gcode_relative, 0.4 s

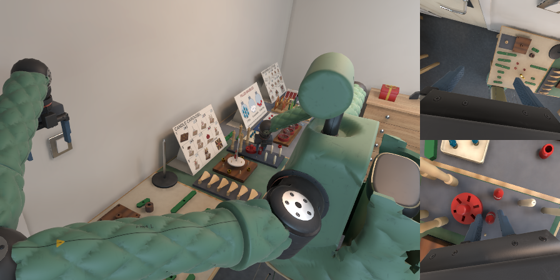R 505 -830 53, 17 -29 -94, -86 -51 0, 34. L 742 362 575, 0 0 -100, 0 -100 0, 110. Base. Camera -8 764 1051, 42 -75 -50, -85 -52 6

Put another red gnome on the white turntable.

T1 G91 G1 X-0.2 Y-0.6 Z-0.2 A0.5 B0.1 C0.0 S0.0
